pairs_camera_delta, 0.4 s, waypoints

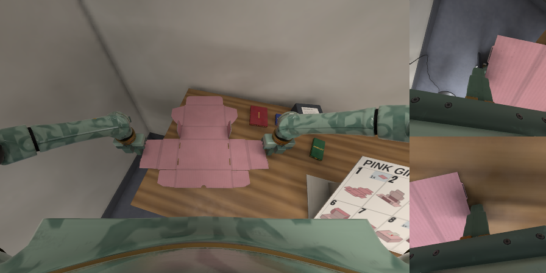R 291 72 694, 0 54 84, 100 1 -1, 0. L -296 70 697, 1 53 85, 100 0 -1, 0. Base. Head 0 57. Camera 1435, 0 -54 -84

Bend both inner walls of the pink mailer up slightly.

R: position x=-9 y=-3 z=-4 | L: position x=+7 y=-2 z=-7 grip=+1 | base forward=+0 left=+0 turn_left=+0.0 | head pan=+0.1 tilt=+0.0
